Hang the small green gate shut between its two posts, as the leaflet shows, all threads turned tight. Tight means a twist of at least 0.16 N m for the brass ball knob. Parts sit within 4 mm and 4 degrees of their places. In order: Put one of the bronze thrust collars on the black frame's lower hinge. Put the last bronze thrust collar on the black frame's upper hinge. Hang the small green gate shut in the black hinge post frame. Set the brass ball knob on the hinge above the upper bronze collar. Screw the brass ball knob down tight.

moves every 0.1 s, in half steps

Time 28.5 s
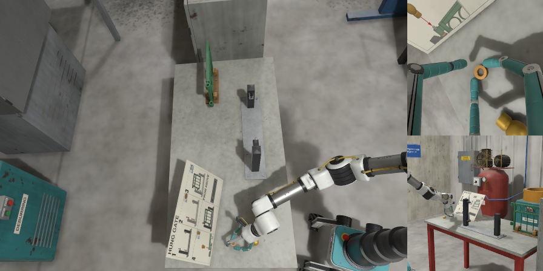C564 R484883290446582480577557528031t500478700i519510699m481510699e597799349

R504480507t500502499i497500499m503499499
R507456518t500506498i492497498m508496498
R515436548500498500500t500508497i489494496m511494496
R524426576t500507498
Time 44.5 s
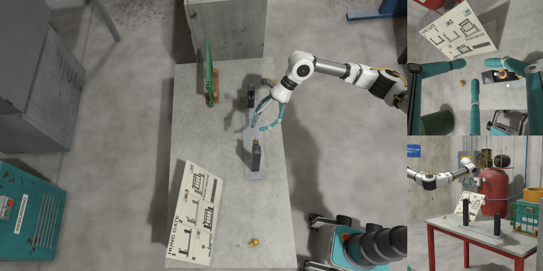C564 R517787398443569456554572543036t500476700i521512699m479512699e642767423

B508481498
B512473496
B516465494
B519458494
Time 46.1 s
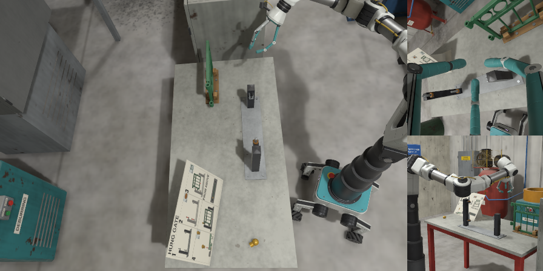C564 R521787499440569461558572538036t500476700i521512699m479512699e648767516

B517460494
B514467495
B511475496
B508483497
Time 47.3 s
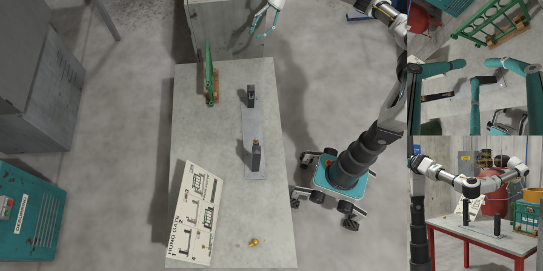C564 R523787522439569462559572537036t500476700i521512699m479512699e650767534

hold
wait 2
R500496494
R493496490500500503500
R481492479500500506500e494496500
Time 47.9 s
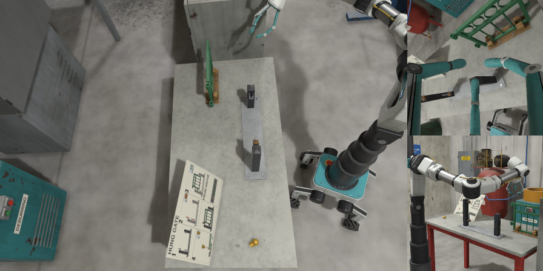C564 R523787522439569462559572537036t500476700i521512699m479512699e650767534

R466490467500500511500e493490502
R453486454500502514500e492484503
R441484443499502518500e489482503
R434484433498504523500e486482503
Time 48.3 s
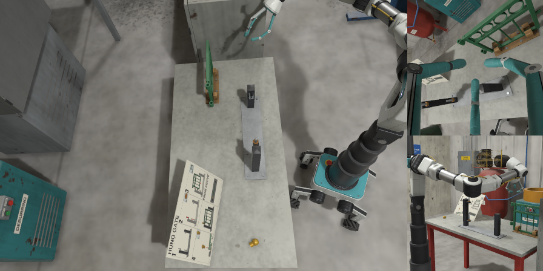C564 R517786517435566462554575537036t500476700i521512699m479512699e648764535

R429484423495504526500e486478503
R429486418493506527500e486478503
R432488418491508527500e487472504
R438492420488512527500e487472504
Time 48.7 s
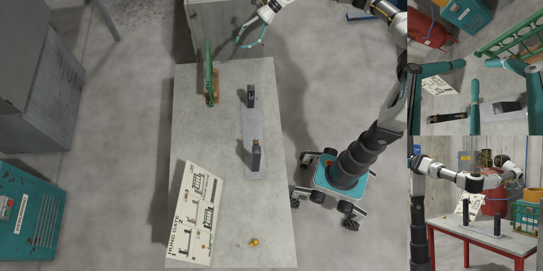C564 R502783504424553462543584533036t500476700i521512699m479512699e645760535

R447498429488514527500e490470504
R457502438486518526500e493470504
R467508451485520524500e496470504
R475514465485522521500e496470504
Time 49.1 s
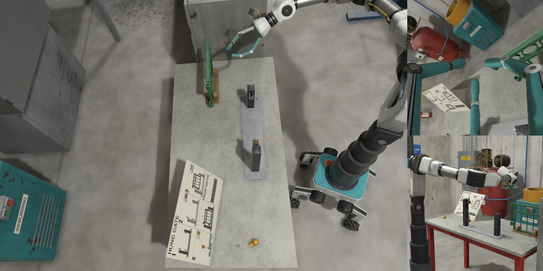C564 R493782493414539466533592522036t500476700i521512699m479512699e643754536

R486518480485524519500e499472504
R494522494486526517500
R503524508489528514500
R509524517490526513500e503484503
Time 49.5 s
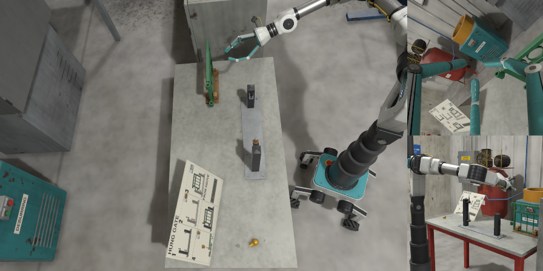C564 R491785493408529474527596512036t500476700i521512699m479512699e642747537

R512520522493524510500e506488503
R513522524493522507500e509496503
R514516522496518507500e509496503
R512512517499514504500
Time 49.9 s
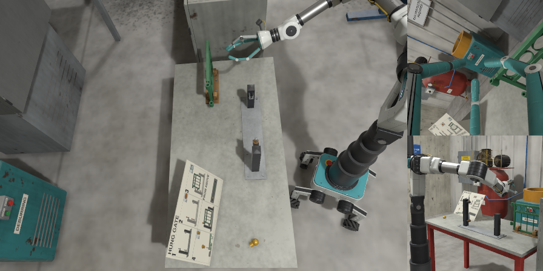C564 R492788498404523486522597504036t500476700i521512699m479512699e642744537

R509504511500510503500
hold
hold
hold
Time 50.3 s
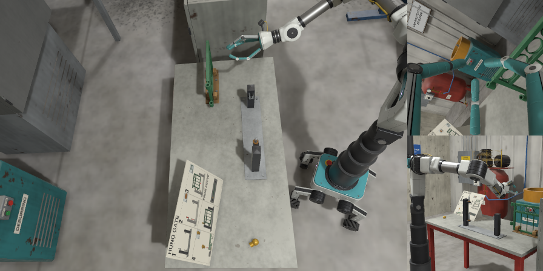C564 R493790501403521491521598502036t500476700i521512699m479512699e642743537

R501496496500500500500
hold
Rt500499500m499500500
R497520503500500503500t500494500i505503500m494503500
R492556517500502506500t500491500i508505500m492505500
R486590529499504510500i507504500m493504500e491586486
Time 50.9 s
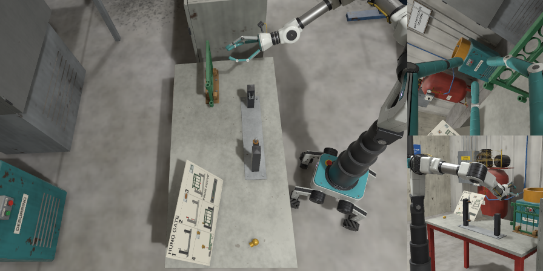C564 R492795502402519492519598502050t500468700i527516699m473516699e642747537

R481606537499506513500e478586479
R475608537499506516500e463576472
R471608536499508518500
R461604535499508518500
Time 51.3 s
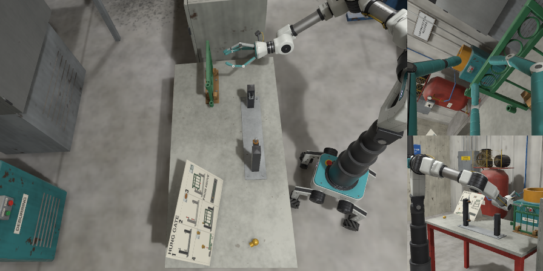C564 R487813510401510495510600500054t500467700i529517699m471517699e637760533

R451602530499508518500
R442582525499506516500
R441560515500506511500
R453532508502504507500
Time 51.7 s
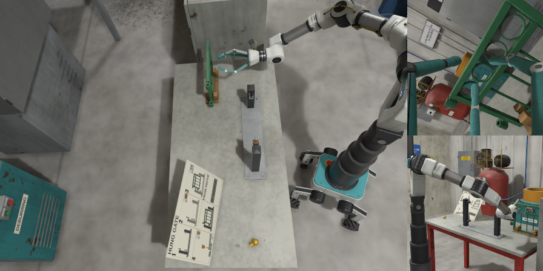C564 R478826515400501498501600499054t500467700i529517699m471517699e624771523

R475514500501504504500
hold
hold
hold
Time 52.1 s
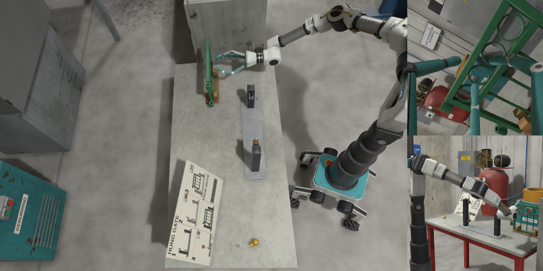C564 R476827515400499500500600500054t500467700i529517699m471517699e620774520

hold
R480498497t500501500i499500500m501500500
R462498496t500505499i494496499m506496499
R448498494501502499500t500501500i499500500m501499500
R448498494
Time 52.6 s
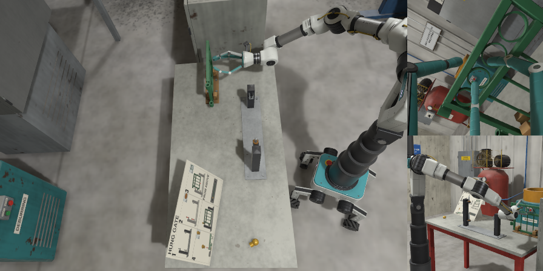C564 R472827515400500499500600500048t500470699i526515699m474515699e616774516

R455498495
R463496498m499501500
R477498498
R489496497
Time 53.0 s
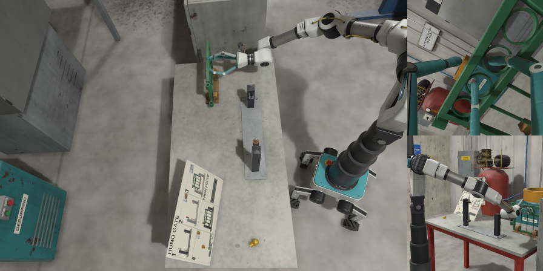C564 R464827515400500500500600500051t500468700i528516699m472516699e609774511

hold
hold
hold
Rt500503500i498498500m502499500
Rt500508500i493496500m507496500
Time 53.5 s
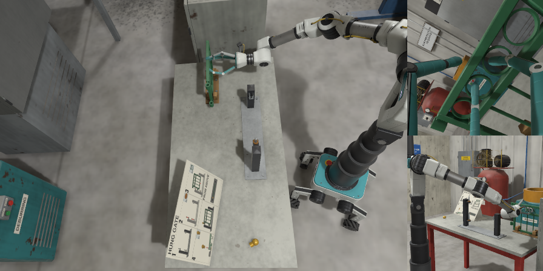C564 R463827515400500501500600500051t500468700i527516699m472516699e609774510

Rt500512500i490494500m510494500
Rt500501500i499499500m501499500
Rt500506498i493496498m507496498
Rt500511496i486492495m512493496
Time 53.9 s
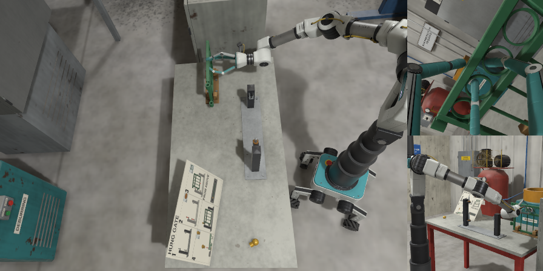C564 R463827515400500501500600500036t500476699i522513699m479512699e609774510

Rt500516496i481489494m518490494
R503486497t500512497i485490495m512493496
R503472497t500512497i484489495m512493496
R503456497m512492496
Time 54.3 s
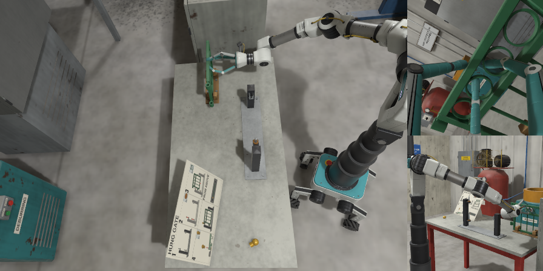C564 R463827515400501501501600500030t500480698i520514699m483511698e609774511

R503438497t500512496i481485493m515488494
R501418496t500510497i478480491m519483492
R501404496t500510497i476477489m523479490
R503400494i477478489e512454531
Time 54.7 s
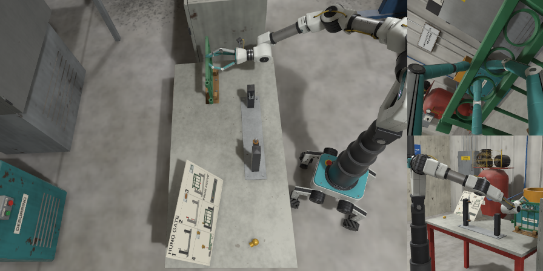C564 R463818515400501501501600500030t500484697i520516700m483515699e613769516

R503406494i478480490m522480490
R501416496m519481491
R504438496i477480490m520480491
R504458496
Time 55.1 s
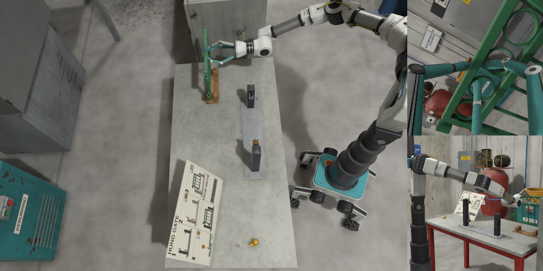C564 R463806515400501501501600500030t500483697i520516699m483515699e615763521

hold
hold
hold
hold
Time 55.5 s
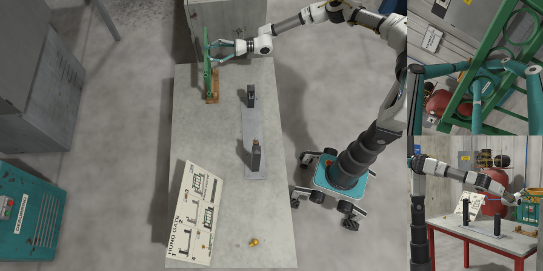C564 R463803516400501501501600500030t500483697i520516699m483515699e616762522

hold
R504490493499500501500
R507488493
R507486493
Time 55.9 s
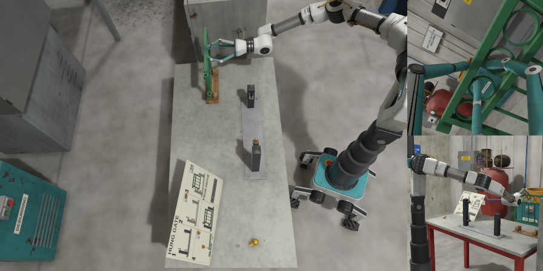C564 R463803515400501500501600500030t500483697i520516699m483515699e616762522

hold
Rt500509497i477481490m520479490
R504490493
hold
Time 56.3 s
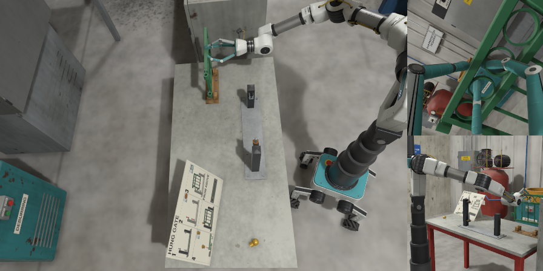C564 R463803515400501500501600500030t500483698i519515699m483514699e617762522

hold
R516490452i476481489
R528490410
R538492375499500501500e523542500
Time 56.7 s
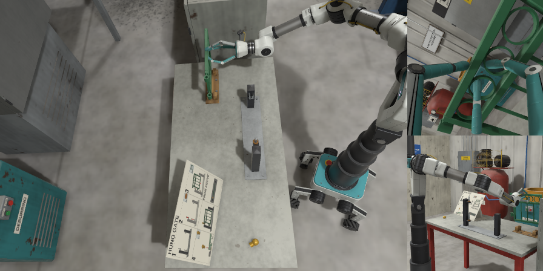C564 R464803512400501501501600500030t500483698i520515699m483514698e618765522

R542490368
R542488365
R545490365499500501500
R546490366
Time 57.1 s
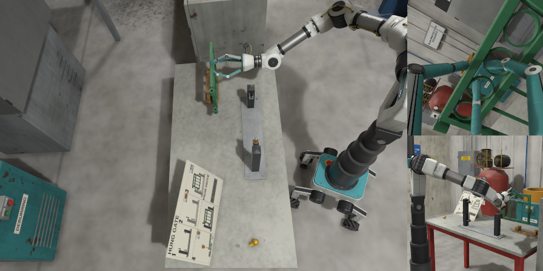C564 R470803491400501501501600499030t500482698i519515699m483513698e621771521

R547492368497500503500e491524483
R549492369
R553494370
R557494372499500501500
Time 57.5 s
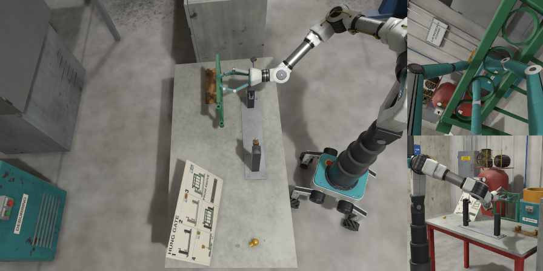C564 R479803467400501501501600498030t500482698i519515699m483514698e619775518

R562492376
R570492379e490534473
R577492386497500503500e494532475
R589494394e501532479
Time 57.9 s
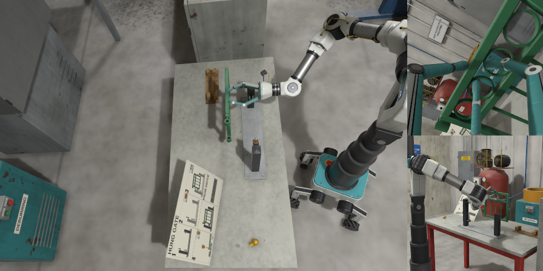C564 R488803450400501501501600497030t500482698i519515699m482513698e618781513

R596494409e510534484
R599494432e521530495
R597494452e528524505
R587492473500500500500
